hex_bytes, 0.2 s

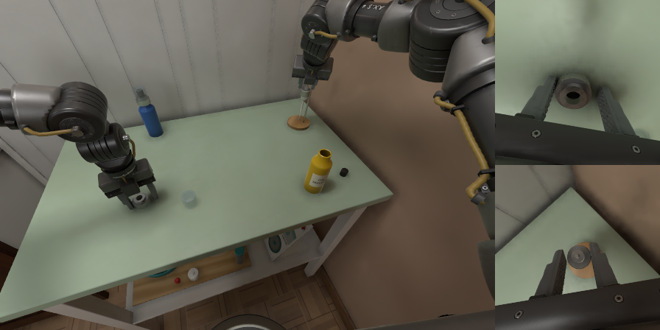R 205 334 692, 12 82 56, 98 0 -22, 32. L -292 487 323, 1 100 0, 87 -1 49, 56. Base. Camera 499, 0 73 68, 100 0 0

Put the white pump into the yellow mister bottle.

800800800800800800FFF7F87F87FC800800800D07800800800
